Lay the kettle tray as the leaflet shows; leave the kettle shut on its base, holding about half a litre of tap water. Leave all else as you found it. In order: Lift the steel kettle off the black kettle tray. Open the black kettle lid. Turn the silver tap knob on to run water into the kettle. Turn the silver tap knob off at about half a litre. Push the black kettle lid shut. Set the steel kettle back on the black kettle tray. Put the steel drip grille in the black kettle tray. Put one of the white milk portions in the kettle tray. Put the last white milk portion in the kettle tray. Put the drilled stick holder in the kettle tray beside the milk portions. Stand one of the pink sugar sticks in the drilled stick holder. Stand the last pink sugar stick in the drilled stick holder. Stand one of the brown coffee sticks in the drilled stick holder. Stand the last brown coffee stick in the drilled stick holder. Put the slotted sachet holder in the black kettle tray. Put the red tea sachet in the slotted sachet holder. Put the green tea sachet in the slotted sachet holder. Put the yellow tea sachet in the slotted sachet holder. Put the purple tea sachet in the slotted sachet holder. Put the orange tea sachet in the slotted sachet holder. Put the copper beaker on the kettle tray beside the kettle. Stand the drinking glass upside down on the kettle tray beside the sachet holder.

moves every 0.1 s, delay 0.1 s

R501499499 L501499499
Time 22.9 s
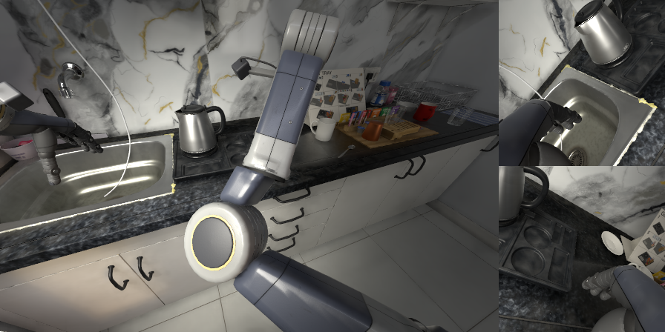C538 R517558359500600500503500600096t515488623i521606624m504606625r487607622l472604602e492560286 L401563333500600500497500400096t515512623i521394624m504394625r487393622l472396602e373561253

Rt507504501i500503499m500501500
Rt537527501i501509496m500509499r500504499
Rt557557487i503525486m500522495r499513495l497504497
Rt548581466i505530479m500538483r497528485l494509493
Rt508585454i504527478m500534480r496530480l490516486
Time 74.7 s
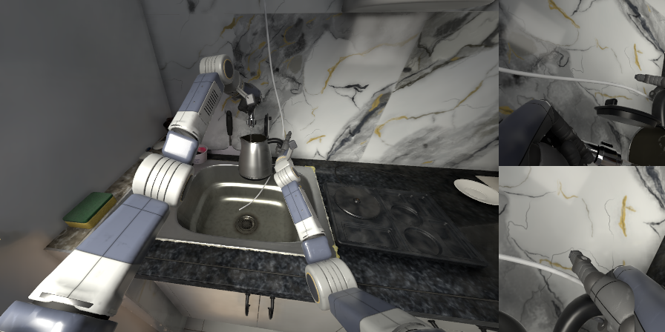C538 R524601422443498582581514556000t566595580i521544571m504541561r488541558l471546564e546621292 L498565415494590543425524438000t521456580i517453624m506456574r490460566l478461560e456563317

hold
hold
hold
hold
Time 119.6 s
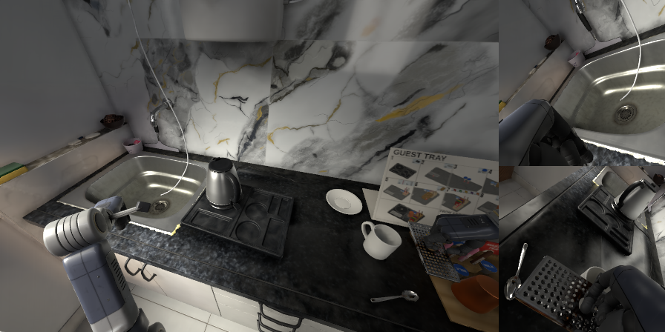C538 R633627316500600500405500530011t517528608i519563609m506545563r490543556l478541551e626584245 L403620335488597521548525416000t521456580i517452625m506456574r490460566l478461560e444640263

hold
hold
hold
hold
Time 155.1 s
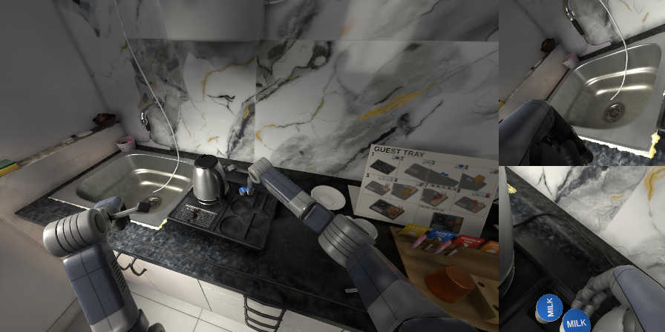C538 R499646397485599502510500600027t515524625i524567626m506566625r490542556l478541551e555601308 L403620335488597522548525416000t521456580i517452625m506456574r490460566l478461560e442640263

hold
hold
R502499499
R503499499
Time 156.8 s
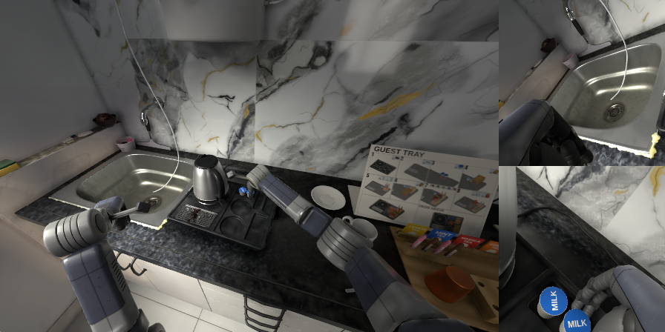C538 R500651397488599504510497599027t515524624i524566625m506566625r490543556l478541551e554603307 L403620335488597522548525416000t521456580i517452625m506456574r490460566l478461560e442640263

Rt500506499i500497499m500498499
R501499499t499500500i500499500m500501500
Rt500498500i500501500m500502500
Rt500497500i500503500m500503500
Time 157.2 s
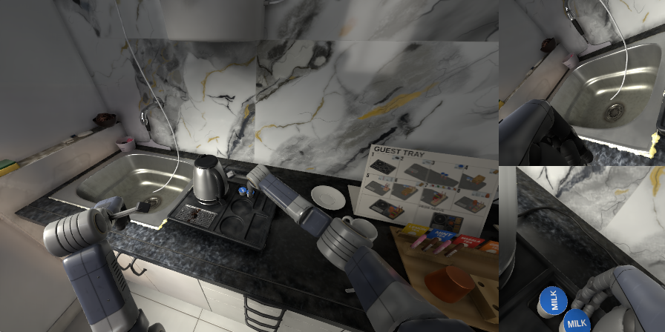C538 R500651397488599504510497599029t515523624i524567625m506566625r490543556l478541551e554603307 L403620335488597521548525416000t521456580i517452625m506456574r490460566l478461560e442640263

Rt500497500i500504500m500504500
R500498499t500495500i500507500m500507500r500499502l500499501
R500492499t500498500r500500504l501497503
R501486499r500498505l501498505
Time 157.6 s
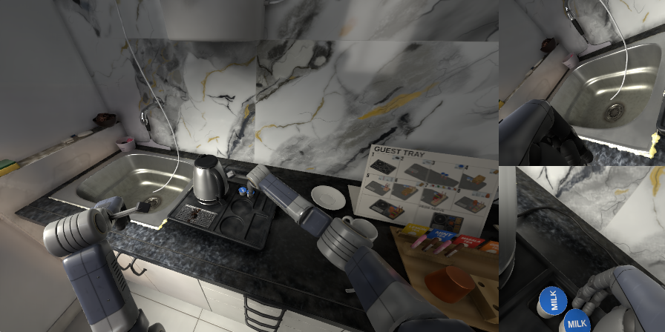C538 R500651397488599504510497599038t515519624i524572626m506572625r490543557l478541551e554603307 L403620335488597521548525416000t521456580i517452625m506456574r490460566l478461560e442640263

R501484499r500499503
R501485499r500500502l500500502
R501490499r500500502l500500502
hold
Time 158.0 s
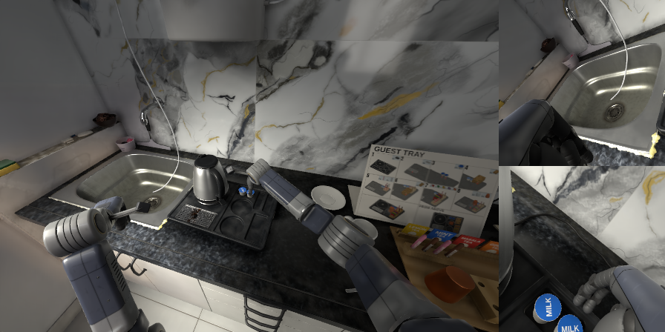C538 R500645397488599504510497599042t515518624i524575626m506575625r490541562l479539556e555601308 L403620335488597522548525416000t521456580i517452625m506456574r490460566l478461560e442640263

Rr500500502l501500502
Rr500500502
Rr500499503l500500501
Rt500494501i500509500m500504500l500500501
Rt499476500i499527496m500518499r500499513l500499504
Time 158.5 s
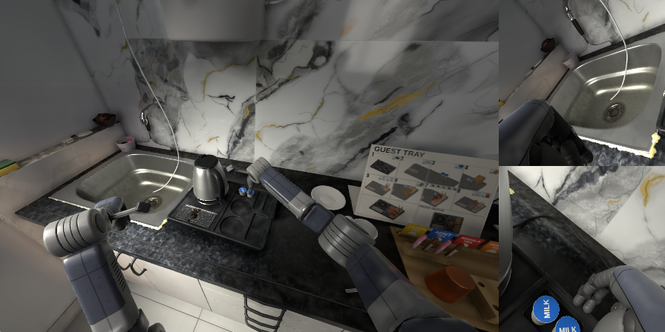C538 R500645397488599504510497599043t515518624i524576626m506575625r490541566l479539559e555601308 L403620335488597521548525416000t521456580i517452625m506456574r490460566l478461560e442640263

Rt499460493i498543488m499537493r497524542l499507530
Rt498458485i497540484m498543487r495565545l495540545
Rt500470483i498525487m498535484r496582523l488578524
Ri499512492r501559499l491576493
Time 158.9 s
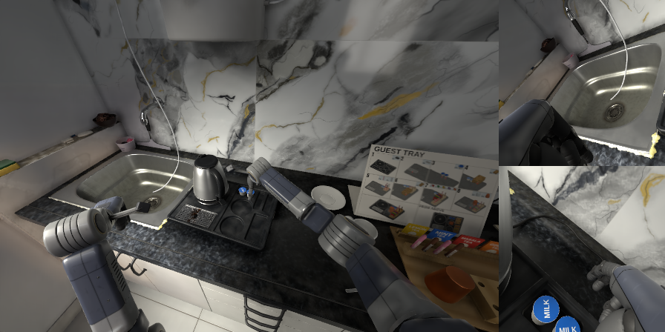C538 R500645397488599504510497599096t513473616i522622613m505617616r486583616l475562602e555601308 L403620335488597522548525416000t521456580i517452625m506456574r490460566l478461560e442640263

Rt502494493l497544479
Ri500502498r502512493
R500497498t501503504i500495504m500496504r500500502l503497503
R500485498t500512510i500488510m500489510r500491508l503491509
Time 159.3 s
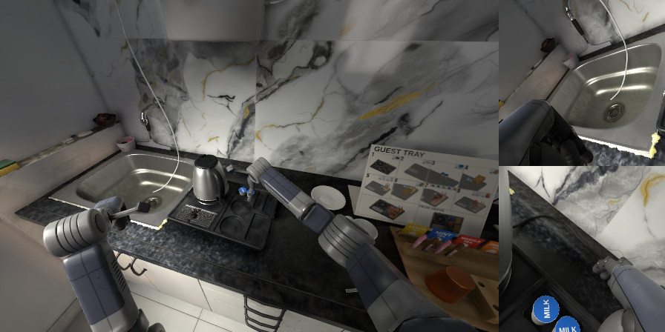C538 R500645397488599504510497599096t515464606i521629607m504630608r488627607l469623586e555601308 L403620335488597522548525416000t521456580i517452625m506456574r490460566l478461560e442640263

R503472497i500488509m500489509r500489509l502491509
R516469490t500511507i500489508m500488509r500495504l501493507e519495501
R531474480500501500500i500495504m500494504r500495503l500496503e533504494
R542484474500502501500t500504502i500496502m500496502e540512486
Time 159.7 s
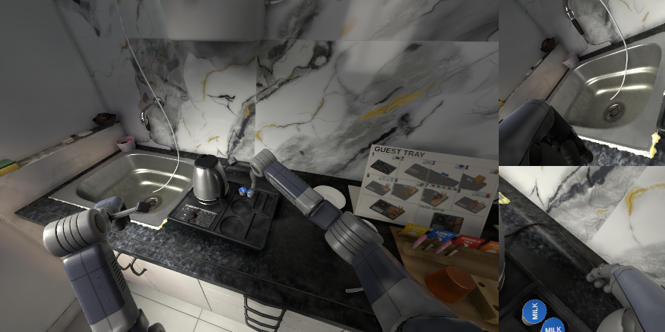C538 R504634394489599505510496599096t515477617i521615619m504616620r488617616l472612596e559599308 L403620335488597521548525416000t521456580i517452625m506456574r490460566l478461560e443640263

R546493470t500500501i500498501e541517480
R548497469499501501500t500497498i500496502m500497501
R548498469499501501500t500498499i500500501m499499501
R548498469499502501500t500501500i500499500m499500500
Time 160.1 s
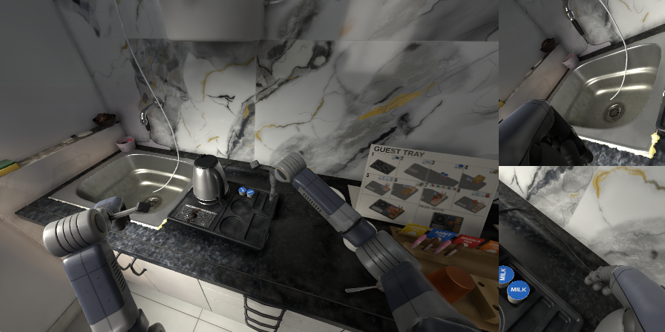C538 R524630382487599505513496599096t515478618i521612621m504613621r488614618l473608599e576606300 L403620335488597522548525416000t521456580i517452625m506456574r490460566l478461560e442640263

R548498468t500506502i500498500m500499500e530515469
R548497469499501500500t500502501i500500499m500501500e528513468
R548498469499501501500i500502499m500501500l500502499e524513466
R547498469499501501500t500499500e521512464
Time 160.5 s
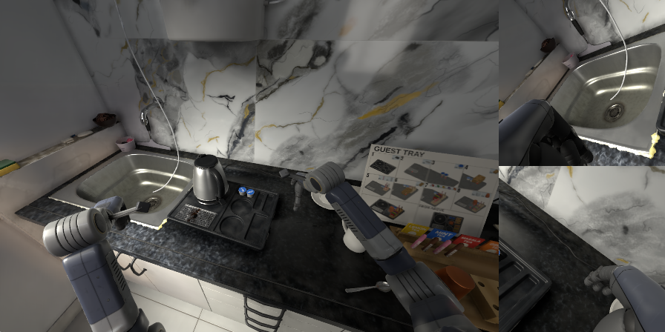C538 R544629369486599505515497599096t515481619i521611621m504613621r488614618l473608599e590614286 L403620335488597522548525416000t521456580i517452625m506456574r490460566l478461560e442640264

R547497469499502500500l499503498e518511464
R547497469499502500500l499501499e514510464
R547497470e512509464
R547497470500501501500e509508465
